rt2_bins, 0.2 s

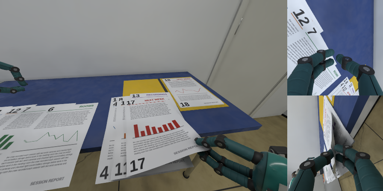R 322 -150 796, 70 62 -36, -26 -25 -93, 0, tips 0 -8 147, 12 7 147, -12 6 148. L 505 458 868, 47 -19 -86, 81 -29 50, 3, tips 0 10 145, 12 -10 147, -12 -9 146. Base. Head 0 35. Camera 195 0 1039, 82 0 -57, 0 -100 0

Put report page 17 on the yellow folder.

0 139 139 160 124 133 128 254 128 128 128 128 128 128 128 128 128 128 128 128 128 128 128 248 128 128 128 128 128 128 128 128 128 128 128 128 128 128
